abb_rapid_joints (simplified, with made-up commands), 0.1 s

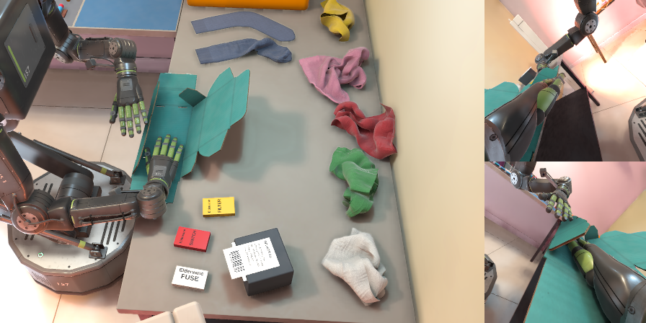R joints 17 23 -13 83 89 -85 -79, 414 -114 705, -5 46 -89, 2 89 46, 29, tips 56 104 74, 27 143 98, 4 153 102, -18 145 97, -40 123 85. L joints -6 20 -17 128 57 -75 -45, 295 39 745, 9 -29 -95, -22 93 -31, 28, tips 55 -104 74, 26 -141 101, 4 -153 102, -18 -145 98, -42 -125 83. Torso joints 339. Base. Camera 698 -933 1853, -3 61 -79, 100 6 0
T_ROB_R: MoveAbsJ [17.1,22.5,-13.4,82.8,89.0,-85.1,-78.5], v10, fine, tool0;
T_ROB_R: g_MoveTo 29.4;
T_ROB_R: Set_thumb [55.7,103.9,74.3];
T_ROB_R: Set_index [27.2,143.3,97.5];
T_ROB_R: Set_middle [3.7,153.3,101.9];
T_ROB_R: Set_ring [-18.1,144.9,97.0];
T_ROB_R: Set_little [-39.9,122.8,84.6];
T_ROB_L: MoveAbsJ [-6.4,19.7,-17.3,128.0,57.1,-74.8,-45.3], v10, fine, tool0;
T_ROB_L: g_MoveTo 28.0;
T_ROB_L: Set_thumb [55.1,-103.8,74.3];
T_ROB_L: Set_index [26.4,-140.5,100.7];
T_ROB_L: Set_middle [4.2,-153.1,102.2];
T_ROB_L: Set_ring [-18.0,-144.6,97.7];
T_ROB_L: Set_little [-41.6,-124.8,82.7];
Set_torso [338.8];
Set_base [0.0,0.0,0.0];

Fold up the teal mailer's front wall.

T_ROB_R: MoveAbsJ [17.3,22.8,-14.9,82.7,86.5,-85.2,-77.1], v100, fine, tool0;
T_ROB_R: g_MoveTo 14.3;
T_ROB_R: Set_thumb [54.7,103.9,74.3];
T_ROB_R: Set_index [27.1,139.5,101.3];
T_ROB_R: Set_middle [4.8,146.5,109.1];
T_ROB_R: Set_ring [-15.8,132.8,108.0];
T_ROB_R: Set_little [-38.3,118.8,89.6];
T_ROB_L: MoveAbsJ [-15.8,20.7,-15.6,132.3,58.3,-70.1,-49.0], v400, fine, tool0;
T_ROB_L: Set_index [27.2,-142.9,97.2];
T_ROB_L: Set_ring [-18.0,-145.1,97.4];
T_ROB_L: Set_little [-44.6,-124.8,81.7];
Set_torso [338.0];
Set_base [0.1,-0.1,0.0];
